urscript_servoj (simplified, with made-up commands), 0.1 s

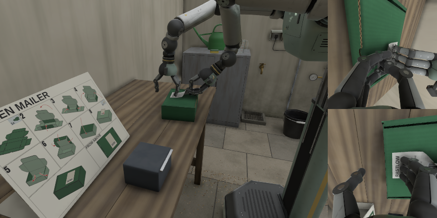R joints 96 -3 -124 55 -62 21 -28, 654 -16 96, 7 1 -100, -100 0 -7, 82, tips 0 -51 145, 23 50 147, 0 50 147, -23 50 147. L joints 102 -14 -130 106 -74 -36 38, 528 -16 101, 70 8 -71, 71 1 71, 0, tips 0 2 142, 23 11 140, 0 -9 148, -23 10 140. Torso joints 823. Base. Camera 441 958 460, 21 -88 -43, -97 -22 -1
right: servoj([1.6825, -0.0536, -2.1570, 0.9614, -1.0854, 0.3626, -0.4821])
right: rq_move(88)
right: set_thumb([0.000, -0.051, 0.145])
right: set_index([0.023, 0.050, 0.147])
right: set_middle([0.000, 0.050, 0.147])
right: set_ring([-0.023, 0.050, 0.147])
left: servoj([1.7874, -0.2447, -2.2640, 1.8480, -1.2950, -0.6250, 0.6585])
left: rq_move(255)
left: set_thumb([0.000, 0.002, 0.142])
left: set_index([0.023, 0.011, 0.140])
left: set_middle([0.000, -0.009, 0.148])
left: set_ring([-0.023, 0.010, 0.140])
set_torso([0.823])
set_base([0.000, 0.000, 0.0000])

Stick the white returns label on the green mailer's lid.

right: servoj([1.6681, -0.0514, -2.1574, 0.9660, -1.0747, 0.3475, -0.4765])
right: set_index([0.023, 0.049, 0.147])
right: set_middle([0.000, 0.049, 0.147])
left: servoj([1.7865, -0.2439, -2.2650, 1.8455, -1.2921, -0.6251, 0.6545])
left: set_thumb([0.000, -0.015, 0.132])
left: set_index([0.023, 0.010, 0.140])
left: set_middle([0.000, 0.019, 0.133])
left: set_ring([-0.023, 0.011, 0.139])
set_base([0.000, 0.000, -0.0001])
